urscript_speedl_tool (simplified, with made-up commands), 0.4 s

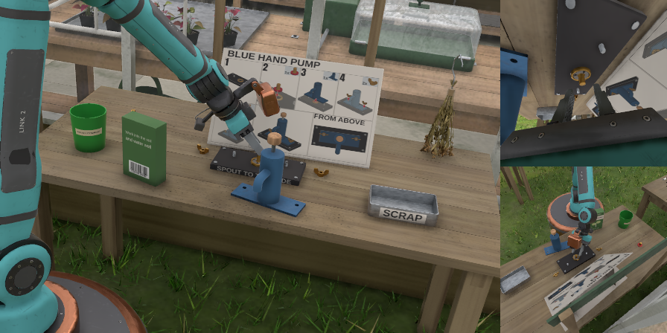R 72 732 1408, 59 79 14, -24 0 97, 37. Camera 1437, 4 49 87, 100 -8 0

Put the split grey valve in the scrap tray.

speedl(in_tool([0.014, 0.000, 0.037, 0.00, 0.01, 0.00]), a=5)
rq_move(170)
